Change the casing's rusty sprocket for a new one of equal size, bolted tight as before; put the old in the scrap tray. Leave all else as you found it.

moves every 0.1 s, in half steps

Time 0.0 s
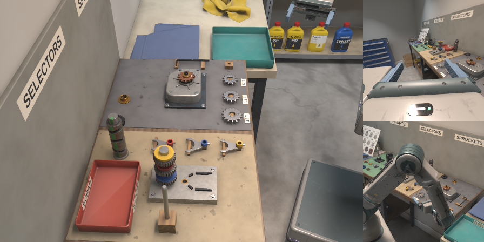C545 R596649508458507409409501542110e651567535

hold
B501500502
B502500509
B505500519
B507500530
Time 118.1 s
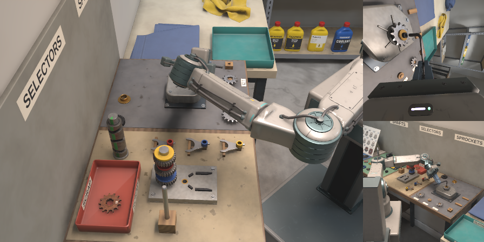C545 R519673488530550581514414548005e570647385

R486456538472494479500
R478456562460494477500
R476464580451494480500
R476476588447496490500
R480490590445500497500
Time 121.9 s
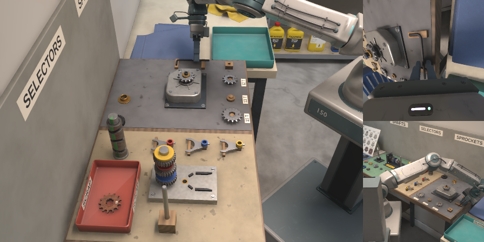C545 R511701532498584446505554584015e548618490

R500492506
R502476511
R507456516
R515434513500500500540
R524416505500500500540
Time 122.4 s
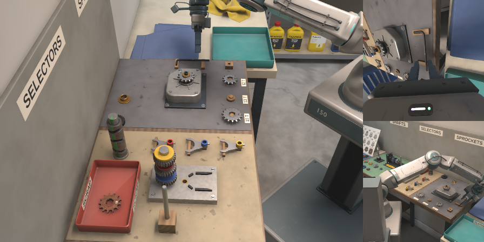C545 R512691535498584447505553584038e550614491

R534400493500500500540
R543390484500500500527e517424462
R546392479
R545400477e531420468
R536418483e537424484
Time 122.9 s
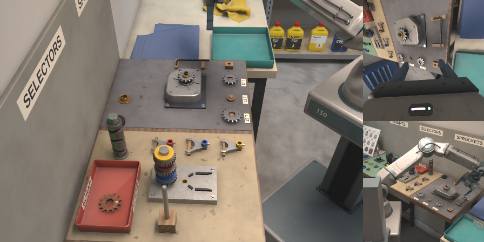C545 R523665530498585447505553584080e555595483

R526442490
R513470493
R504490496
hold
hold
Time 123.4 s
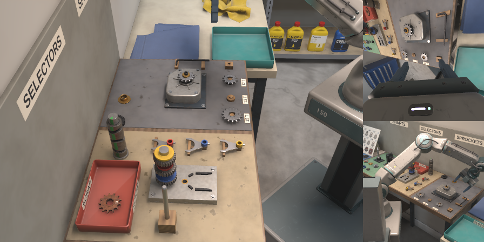C545 R525659529498584446505554584080e559587482

hold
hold
hold
hold
hold
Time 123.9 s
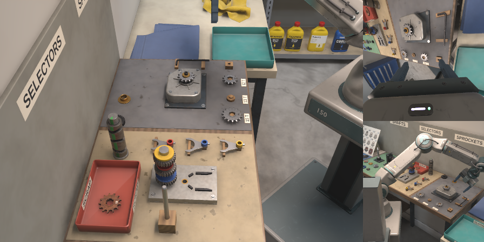C545 R525660529498584446505554584080e559588482

done
